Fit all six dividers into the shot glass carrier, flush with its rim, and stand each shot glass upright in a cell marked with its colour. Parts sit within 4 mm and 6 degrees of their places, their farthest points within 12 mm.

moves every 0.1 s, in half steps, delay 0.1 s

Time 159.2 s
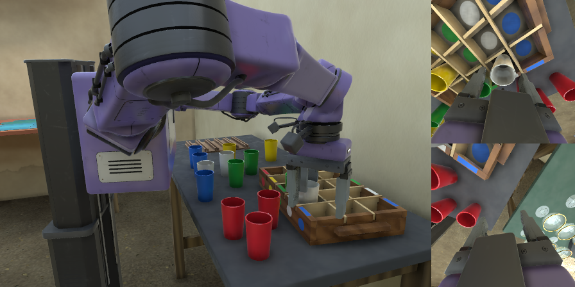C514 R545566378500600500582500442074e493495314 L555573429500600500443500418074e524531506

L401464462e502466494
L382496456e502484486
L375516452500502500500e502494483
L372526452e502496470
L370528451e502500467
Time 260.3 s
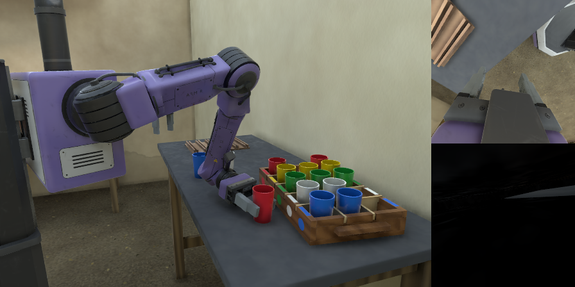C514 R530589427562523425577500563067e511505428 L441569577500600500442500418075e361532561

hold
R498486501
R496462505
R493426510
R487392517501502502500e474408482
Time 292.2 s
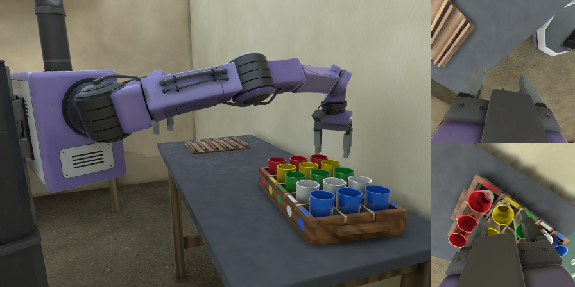C514 R586568471507599510582500442071e518508412 L441569577500600500442500418075e361532561

hold
R498514497500500500496
R494530492
R495550489
R494560492
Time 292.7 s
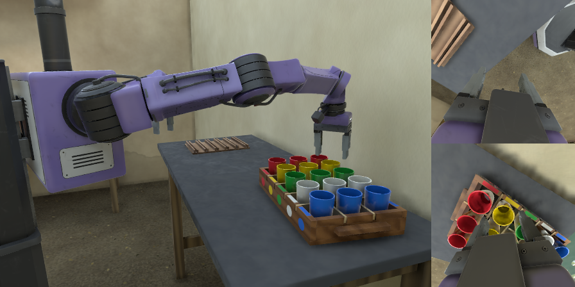C514 R586569471507599510582500442067e518509411 L441569577500600500442500418075e361532561

R496556495
R498544497
R499526498
hold
hold
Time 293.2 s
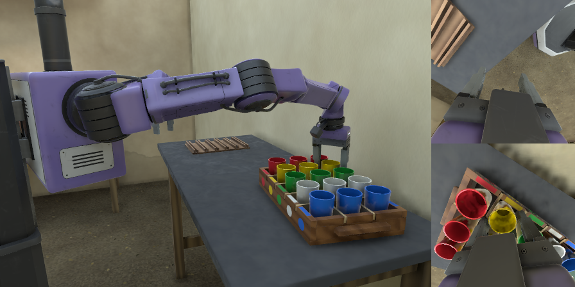C514 R585579470507599510582500442067e519512410 L441569577500600500442500418075e361532561

hold
R500500500
hold
R500500500500500500481
hold
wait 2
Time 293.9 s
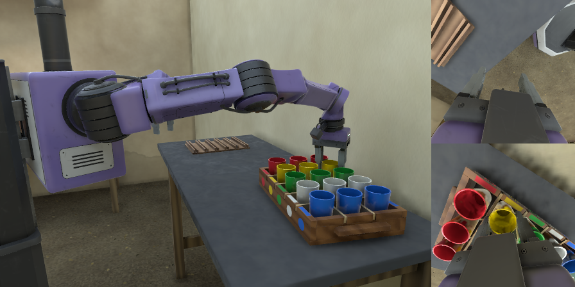C514 R585580470507599510582500442054e519512410 L441569577500600500442500418075e361532561

hold
R500496500
R500492500
R496492495e503500483
R493494490e504498475
R492502489e502496476
R494508492e501500484
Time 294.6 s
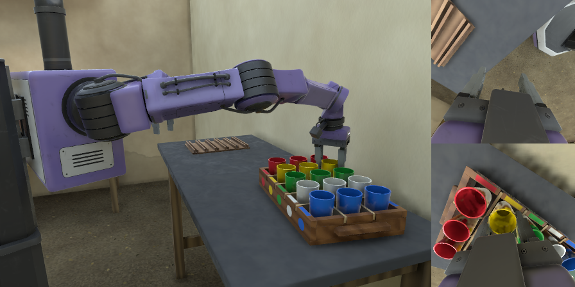C514 R585579469507599510582500442054e520512408 L441569577500600500442500418075e361532561

hold
hold
hold
hold
R500502500502500499514
hold
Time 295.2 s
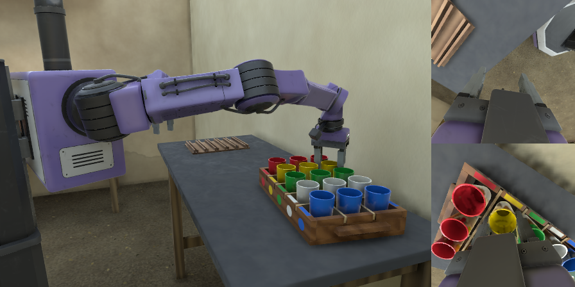C514 R584580469507599510582500442054e520512407 L441569577500600500442500418075e361532561

hold
R500500500500500500500
R500494500
R500474500
R499448496
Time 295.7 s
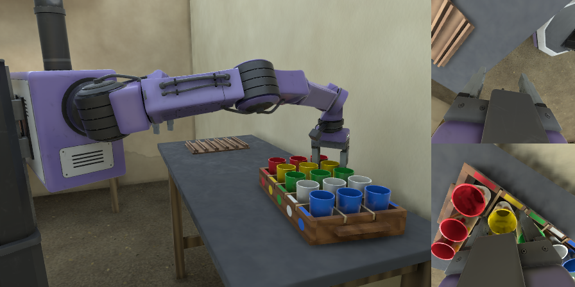C514 R584580469507599510582500442068e520512406 L441569577500600500442500418075e361532561

R495418479498500501500
R488402457495500504500
R480406423492500506500
R472422391489500508500
R467436370487500509500e490468391
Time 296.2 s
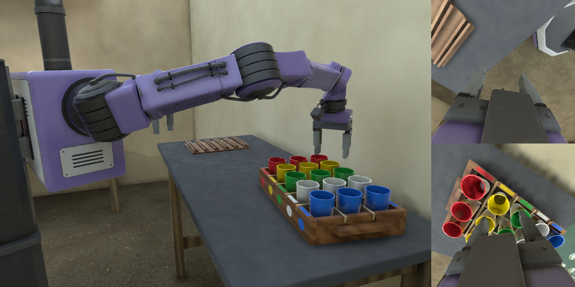C514 R582564462506600508582500442068e519504401 L441569577500600500442500418075e361532561

R466448359487500509500
R472460354489500508500
R480474351
R488488348
R492496347
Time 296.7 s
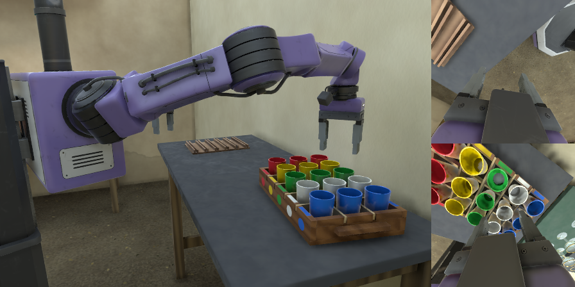C514 R577555434502600501582499442068e516499378 L441569577500600500442500418075e361532561

R495502348498500504500
R497502351
R497502368
R496502394
R498502430
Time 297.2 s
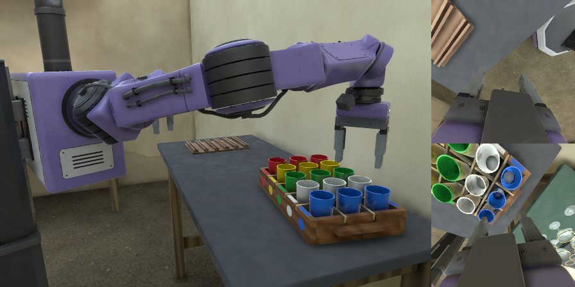C514 R576555406500600501582500442068e509506357 L441569576500600500442500418075e361532561

hold
hold
hold
hold
hold
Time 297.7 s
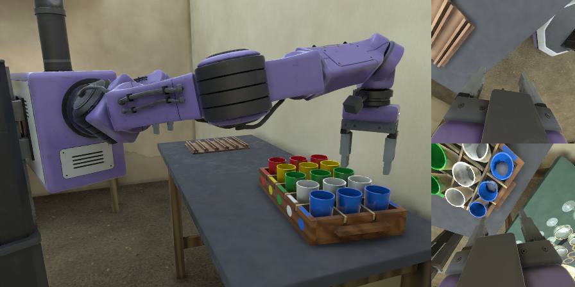C514 R576555399500600500582500442068e507509353 L441569577500600500442500418075e361532561

hold
hold
hold
hold
hold
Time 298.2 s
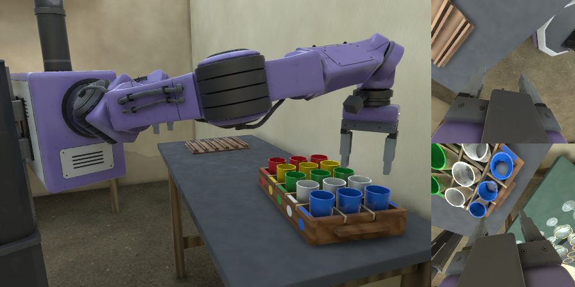C514 R576555399500600500582500442068e507509353 L441569577500600500442500418075e361532561

hold
hold
hold
hold
hold
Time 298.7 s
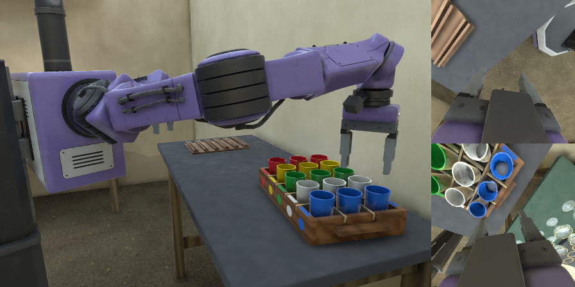C514 R576555399500600500582500442068e507509353 L441569577500600500442500418075e361532561

done
